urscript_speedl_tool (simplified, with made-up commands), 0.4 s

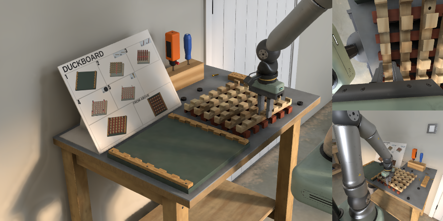R 304 856 1605, 0 100 0, -69 0 72, 21. Base. Camera 897, -2 46 89, 100 4 0

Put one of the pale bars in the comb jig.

speedl(in_tool([0.103, 0.007, -0.088, 0.01, -0.01, -0.05]), a=5)
rq_move(255)
set_base([0.000, 0.000, 0.000])
